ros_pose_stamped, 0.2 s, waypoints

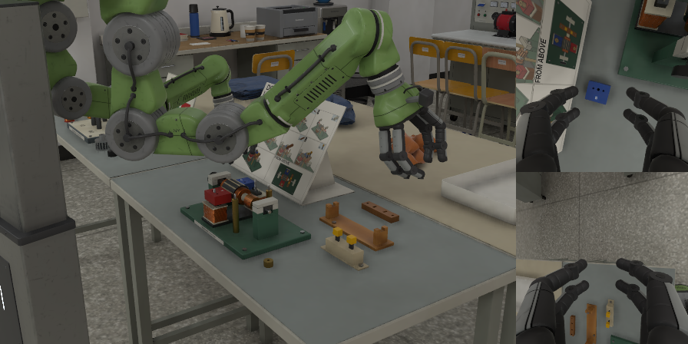R 374 -614 1122, 25 -35 -90, -94 15 -32, 41, tips 19 -29 147, 18 29 147, -18 29 147, -18 -29 147. L 600 142 912, 10 -22 -97, -100 1 -10, 69, tips 19 43 146, 18 -42 146, -18 -42 146, -18 42 146. Base. Camera -551 -1173 1488, 64 69 -34, 72 -69 -2
right_pose: {position: {x: 0.3738, y: -0.6138, z: 1.1219}, orientation: {x: 0.614, y: -0.757, z: 0.223, w: 0.013}}
right_gripper: {position: 0.0414}
right_thumb: {thumb_x: 0.0185, thumb_y: -0.0287, thumb_z: 0.1465}
right_index: {index_x: 0.0184, index_y: 0.0286, index_z: 0.1465}
right_middle: {middle_x: -0.0184, middle_y: 0.0287, middle_z: 0.1465}
right_ring: {ring_x: -0.0184, ring_y: -0.0288, ring_z: 0.1466}
left_pose: {position: {x: 0.6005, y: 0.1422, z: 0.9125}, orientation: {x: 0.695, y: -0.708, z: 0.113, w: 0.044}}
left_gripper: {position: 0.0688}
left_thumb: {thumb_x: 0.0189, thumb_y: 0.0425, thumb_z: 0.1462}
left_index: {index_x: 0.0184, index_y: -0.0423, index_z: 0.1460}
left_middle: {middle_x: -0.0184, middle_y: -0.0425, middle_z: 0.1463}
left_ring: {ring_x: -0.0184, ring_y: 0.0422, ring_z: 0.1460}
base: {forward: 0.0000, left: 0.0000, turn_left: 0.000}

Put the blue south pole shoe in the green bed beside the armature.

right_pose: {position: {x: 0.3738, y: -0.6138, z: 1.1217}, orientation: {x: 0.614, y: -0.757, z: 0.222, w: 0.014}}
right_gripper: {position: 0.0416}
right_thumb: {thumb_x: 0.0185, thumb_y: -0.0280, thumb_z: 0.1465}
right_index: {index_x: 0.0184, index_y: 0.0290, index_z: 0.1466}
right_middle: {middle_x: -0.0184, middle_y: 0.0289, middle_z: 0.1466}
right_ring: {ring_x: -0.0184, ring_y: -0.0291, ring_z: 0.1467}
left_pose: {position: {x: 0.6205, y: 0.1546, z: 0.8837}, orientation: {x: 0.631, y: -0.762, z: 0.097, w: 0.107}}
left_gripper: {position: 0.0692}
left_thumb: {thumb_x: 0.0189, thumb_y: 0.0427, thumb_z: 0.1462}
left_index: {index_x: 0.0184, index_y: -0.0426, index_z: 0.1460}
left_ring: {ring_x: -0.0184, ring_y: 0.0426, ring_z: 0.1461}
base: {forward: -0.0001, left: 0.0000, turn_left: 0.000}
